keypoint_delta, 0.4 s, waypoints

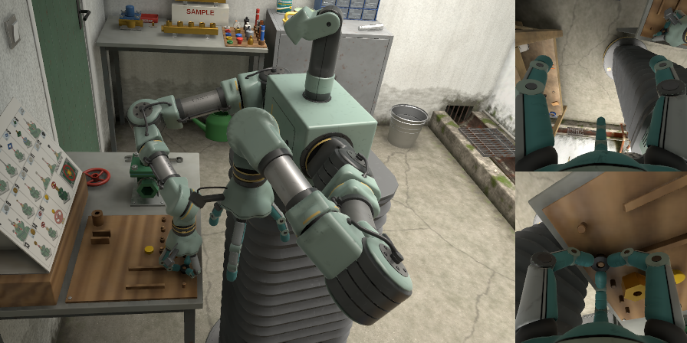R -120 960 876, 0 100 0, -69 0 73, 22, tips 0 -20 131, 16 9 131, -16 9 131. L 26 602 626, 0 100 0, -73 0 68, 142, tips 0 82 147, 71 -41 147, -71 -41 147. Base. Camera 967, 5 57 82, 100 -9 0

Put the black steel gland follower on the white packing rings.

R500472500489500510510500489t500504498i495498498m505497498 L500500500 B500500500
